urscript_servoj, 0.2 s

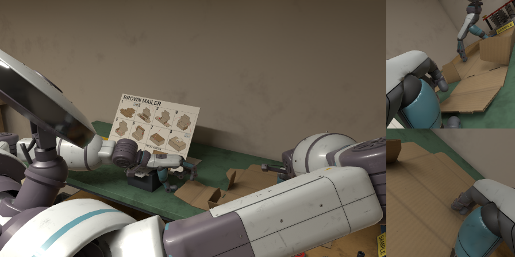R joints -23 135 43 96 91 -30 29, 867 -251 860, 3 0 -100, 93 38 3, 119, tips 20 -13 150, 30 130 154, 6 130 155. L joints 103 61 -75 122 49 -25 32, 731 81 868, 37 -38 -85, -59 61 -53, 33, tips 24 -21 137, 24 -95 139, 8 -54 93. Torso joints 280. Base. Camera -108 -528 1470, 77 53 -34, 58 -82 3
servoj([-0.4020, 2.3546, 0.7531, 1.6672, 1.5823, -0.5182, 0.5040]) # right
rq_move(0) # right
set_thumb([0.020, -0.013, 0.150]) # right
set_index([0.030, 0.130, 0.154]) # right
set_middle([0.006, 0.130, 0.155]) # right
servoj([1.8024, 1.0639, -1.3164, 2.1243, 0.8502, -0.4426, 0.5513]) # left
rq_move(185) # left
set_thumb([0.024, -0.021, 0.137]) # left
set_index([0.024, -0.095, 0.139]) # left
set_middle([0.008, -0.054, 0.093]) # left
set_torso([0.280])
set_base([0.000, 0.000, 0.0000])

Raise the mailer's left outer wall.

servoj([-0.4280, 2.3619, 0.7499, 1.6570, 1.5937, -0.5127, 0.4970]) # right
rq_move(25) # right
set_thumb([0.027, -0.009, 0.152]) # right
set_middle([0.008, 0.123, 0.157]) # right
servoj([1.8054, 1.0602, -1.3201, 2.1172, 0.8568, -0.4410, 0.5462]) # left
rq_move(184) # left
